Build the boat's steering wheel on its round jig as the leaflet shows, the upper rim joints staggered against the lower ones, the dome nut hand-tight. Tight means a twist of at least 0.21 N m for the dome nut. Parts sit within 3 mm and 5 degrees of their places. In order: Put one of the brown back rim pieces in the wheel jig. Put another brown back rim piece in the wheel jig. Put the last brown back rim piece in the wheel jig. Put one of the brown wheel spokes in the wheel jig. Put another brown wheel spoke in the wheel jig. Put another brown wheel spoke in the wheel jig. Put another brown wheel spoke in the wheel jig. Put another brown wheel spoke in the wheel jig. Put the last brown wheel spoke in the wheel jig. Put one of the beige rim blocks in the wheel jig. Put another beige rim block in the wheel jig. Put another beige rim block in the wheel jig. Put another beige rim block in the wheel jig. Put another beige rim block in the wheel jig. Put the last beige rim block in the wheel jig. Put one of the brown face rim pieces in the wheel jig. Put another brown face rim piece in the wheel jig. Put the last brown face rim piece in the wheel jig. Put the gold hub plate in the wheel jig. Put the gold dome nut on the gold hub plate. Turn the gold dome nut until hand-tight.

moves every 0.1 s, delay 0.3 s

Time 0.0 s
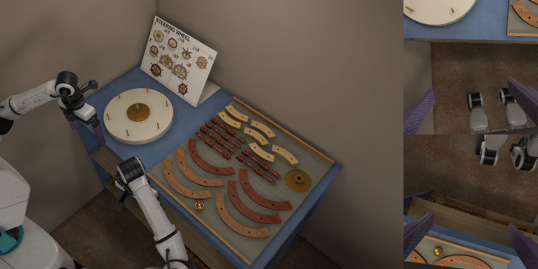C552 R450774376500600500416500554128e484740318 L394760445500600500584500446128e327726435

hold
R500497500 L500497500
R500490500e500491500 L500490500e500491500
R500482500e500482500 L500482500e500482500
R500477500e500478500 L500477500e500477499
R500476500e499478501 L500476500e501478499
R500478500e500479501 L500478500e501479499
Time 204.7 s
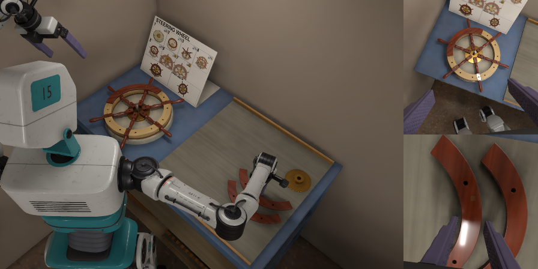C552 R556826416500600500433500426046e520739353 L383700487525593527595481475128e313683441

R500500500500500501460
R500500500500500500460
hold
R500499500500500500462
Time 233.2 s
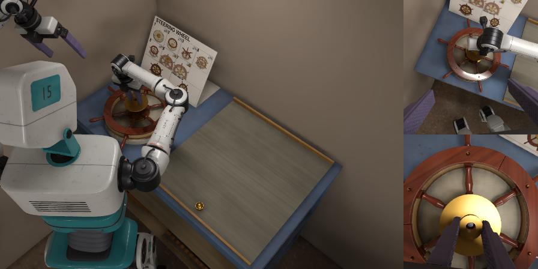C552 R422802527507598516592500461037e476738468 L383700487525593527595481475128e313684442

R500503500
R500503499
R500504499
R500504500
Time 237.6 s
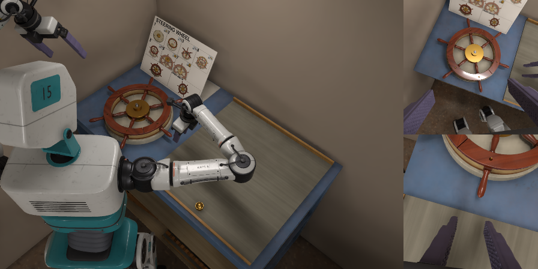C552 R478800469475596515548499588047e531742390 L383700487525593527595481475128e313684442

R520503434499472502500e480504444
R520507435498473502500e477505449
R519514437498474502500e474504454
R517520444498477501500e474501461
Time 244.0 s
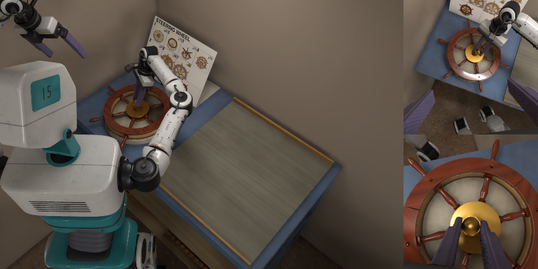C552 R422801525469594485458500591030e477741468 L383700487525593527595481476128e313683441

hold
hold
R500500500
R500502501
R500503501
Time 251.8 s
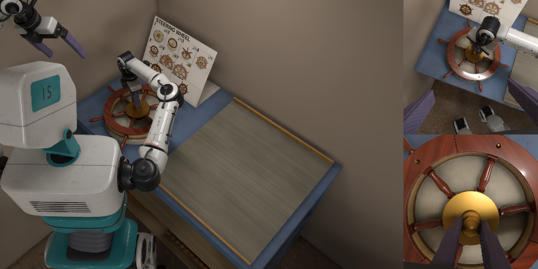C552 R422806526500600500530500405030e470732469 L383700487525593527595481475128e313684441

R501500500500537500500
R501500500500516500500
hold
hold
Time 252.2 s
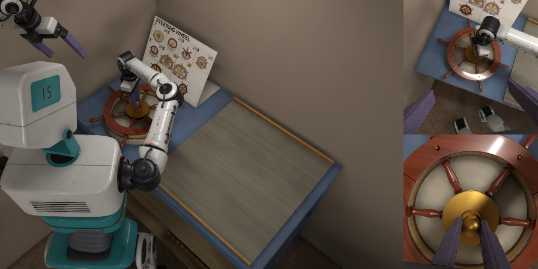C552 R422806526500600500459500409030e470731469 L383700487525593527595481475128e313684441

R501500500500500499514
R501500500500500500512
hold
hold
hold
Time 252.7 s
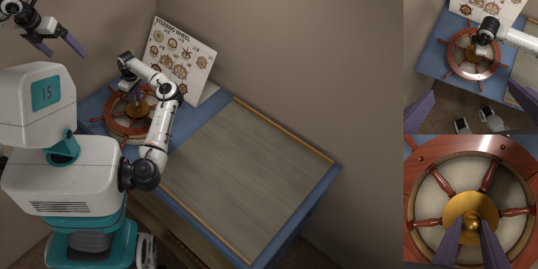C552 R422806526500600500452500412030e470731469 L383700487525593527595481475128e313684441

hold
R499500500500495500500
R499500500500476500500
R500500500500457500500
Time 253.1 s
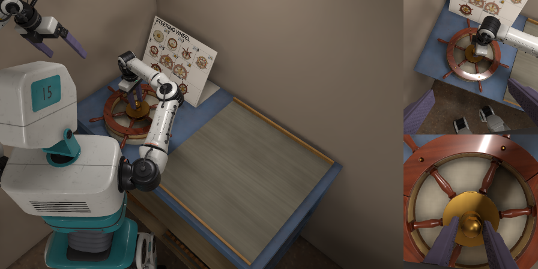C552 R422806526500600500452500412042e470731469 L383700487525593527595481475128e313684441

R500500500500449500500
R500500500500449500500
R500501500500449500500
R500501500500448500500
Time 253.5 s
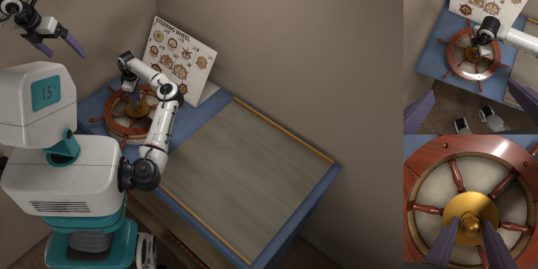C552 R422806526500600500505500400042e470732469 L383700487525593527595481475128e313684441

R500500500500448500500e500499500
R500500500500448500500
R500499500500448500500
R500500500500449500500
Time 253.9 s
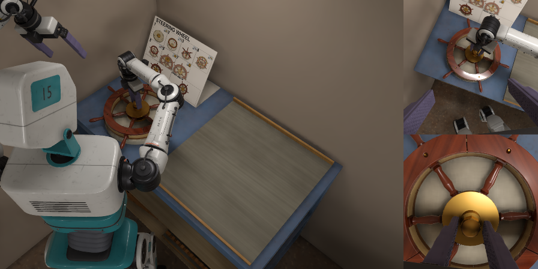C552 R422807526500600500574500432042e470733469 L383700487525593527595481475128e313683441

R500500501500449500500
R500500500500448500500
R500500500500448500500
R500500500500448500500
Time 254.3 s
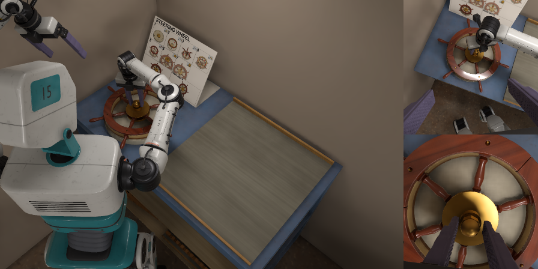C552 R422806527500600500600500504042e470734469 L383700487525593527595481475128e313683441

R500500500499448500500
R500500500499449500500
R500500500500449500500
R500500500500448500500
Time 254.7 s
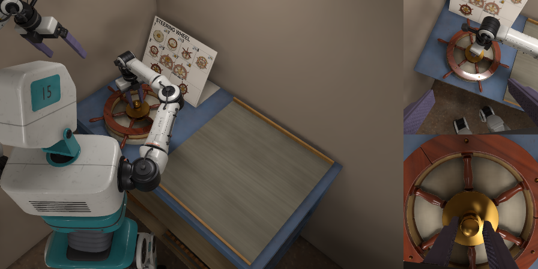C552 R422806526501600500567500574042e470735469 L383700487525593527595481475128e313683441

R500500500500448500500
R500501500499448500500
R500501500499449500500
R500500500500449500500
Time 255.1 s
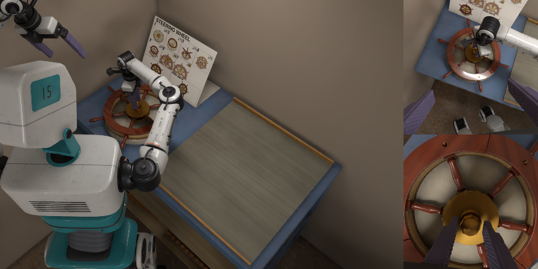C552 R422806526501600500496500600042e471736469 L383700487525593527595481475128e313683442

R500499500500448500500
R500500500500448500500
R500500500499448500500
R500500500499448500500
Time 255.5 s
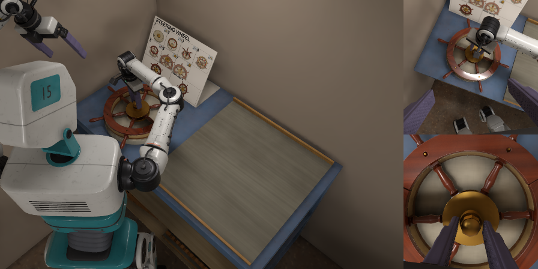C552 R422806527501600500426500568042e471737469 L383700487525593527595481475128e313683442

R499500500500449500500
R500500500500454500500
R501500500500472500500
hold
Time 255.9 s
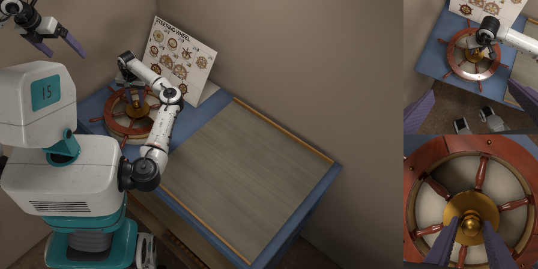C552 R422806526500600500400500496042e471738470 L383700487525593527595481475128e313683442

R500500500500499500500
R500500500500500500460
R500500500500500500460
R500500500500500500460
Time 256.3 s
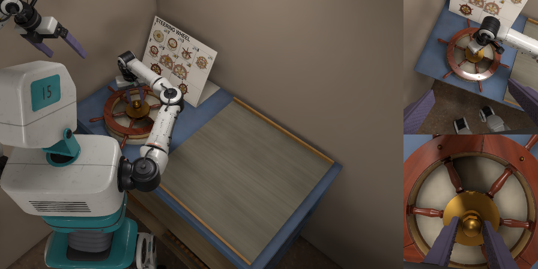C552 R422806526500600500404500471042e471738470 L383700487525593527595481475128e313683442

R500500500500500500460
hold
hold
R501500500500506500500
R501500500500525500500e500496500
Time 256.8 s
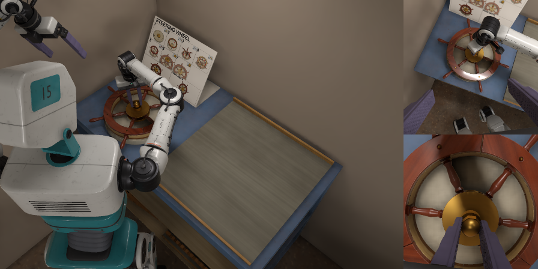C552 R422806526500600500404500471030e471738470 L383700487525593527595481475128e313683441

R501500500500543499500
R501500500500551499500
R501500500500553500500
R501500500500553500500
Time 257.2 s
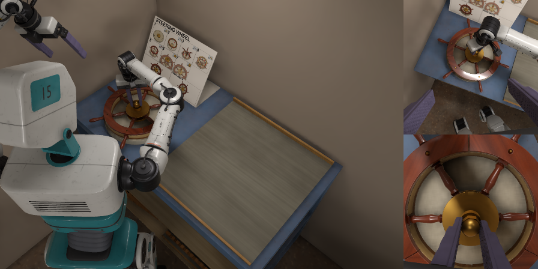C552 R422806526500600500400500505030e471737469 L383700487525593527595481475128e313683441

R501500500500552499500
R501500500500552499500
R501500500500553500500
R501500500500553499500
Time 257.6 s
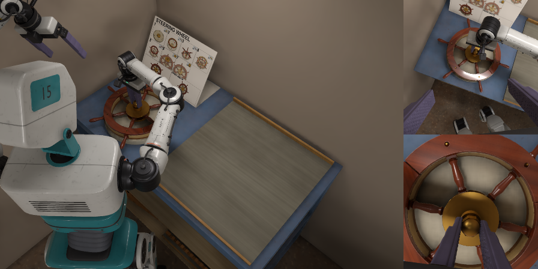C552 R422806526500600500434500575030e471737469 L383700487525593527595481475128e313683441

R501500500500552499500
R501500501500552500500e500495499
R501500500500553500500
R501500501500553499500
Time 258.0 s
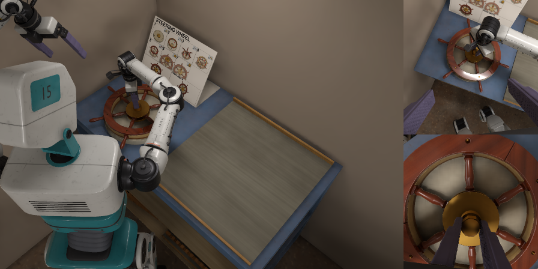C552 R422807526500600500507500600030e471737469 L383700487525593527595481475128e313683441

R501500500500552499500
R501500501500552500500
R501500501500553500500
R501500501500553499500
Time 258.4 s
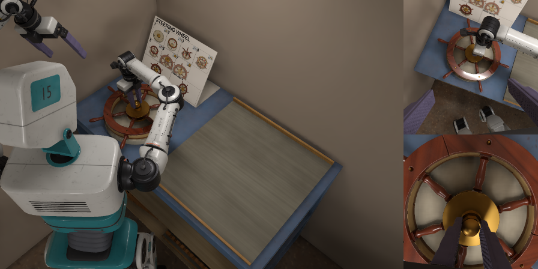C552 R422807526500600500576500565030e471735469 L383700487525593527595481475128e313683441

R501500501500553499500
R501500501501553500500
R501500501501552499500
R501500501500552499500
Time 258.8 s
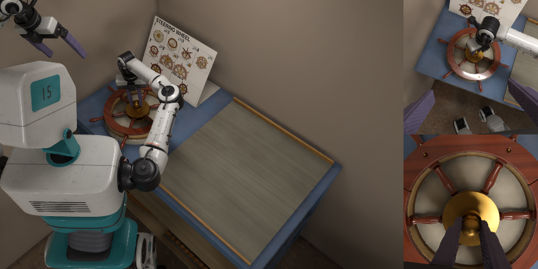C552 R422807526500600500600500490030e470734469 L383700487525593527595481475128e313683441

R501500501500553499500e498495499
R501500501500553499500
R501500501500552499500
R501500501500552499500
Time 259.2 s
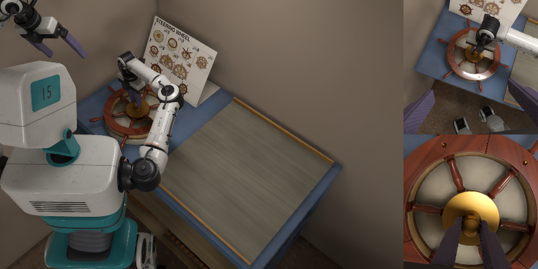C552 R422807526500600500563500422030e470733469 L383700487525593527595481475128e313684441

R501500500500553499500
R501500500500553499500
R501500501500547499500
R501500501500528499500
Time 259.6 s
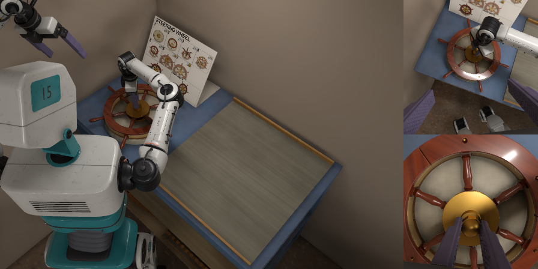C552 R422807526500600500488500401030e470732469 L383700487525593527595481475128e313684441

hold
hold
R501500500500500500514
R501500500500500500512
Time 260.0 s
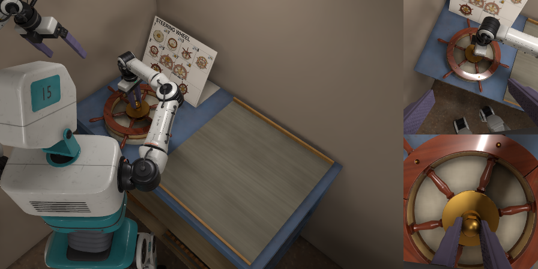C552 R422807526500600500446500416030e470731469 L383700487525593527595481475128e313684441

hold
hold
hold
hold
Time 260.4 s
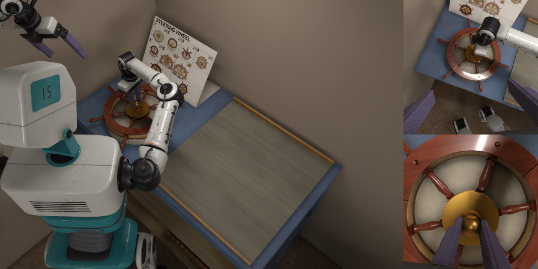C552 R422807526500600500446500416031e470731469 L383700487525593527595481475128e313684441

hold
R499500500500486499500
R500500500500465500500
R500500500500452500500e501501500
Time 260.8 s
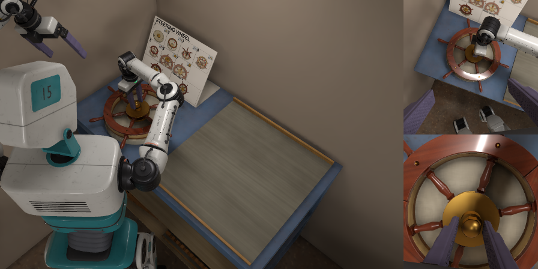C552 R422807526500600500446500416042e470731469 L383700487525593527595481475128e313684441

R500500500500449500500
R499500500500448500500
R500501500500448500500
R500501500500449500500
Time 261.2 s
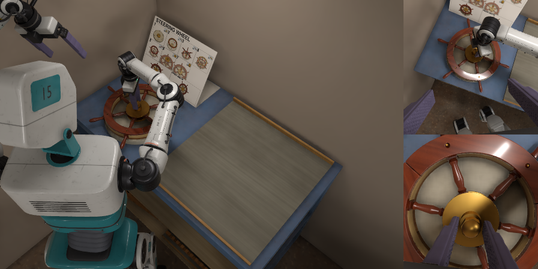C552 R422807526500600500507500400042e470732469 L383700487525593527595481475128e313683441

R500500500500449500500
R500499500500448500500
R500500500500448500500
R500500500500448500500
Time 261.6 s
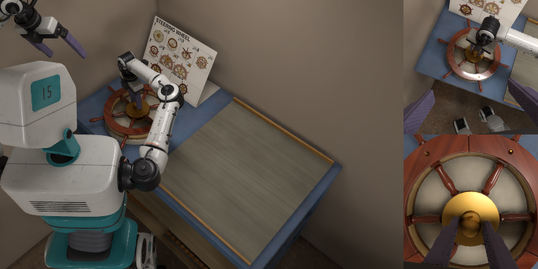C552 R422807526500600500575500434042e471733469 L383700487525593527595481475128e313683441

R500500500500448500500
R500500500500449500500
R500500500500449500500
R500500500500448500500
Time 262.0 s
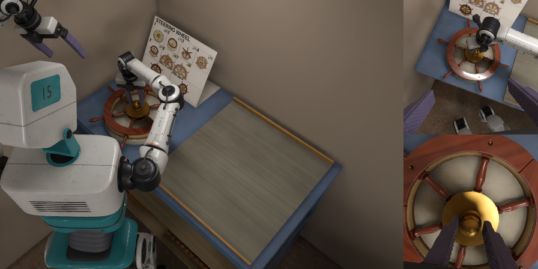C552 R422807526500600500600500507042e471735469 L383700487525593527595481475128e313683441

R500500500500448500500
R500500500499448500500
R500500500499448500500e498499500
R500501500500449500500
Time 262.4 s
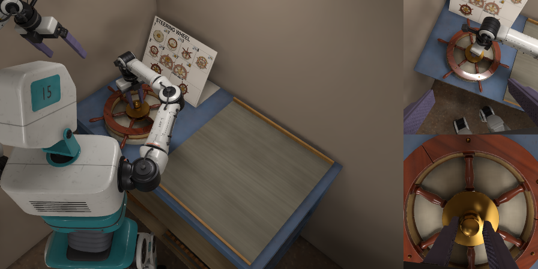C552 R422807526500600500566500575042e471736469 L383700487525593527595481475128e313683441

R500500501500449500500
R500500500500448500500
R500500500500448500500
R500500500500449500500
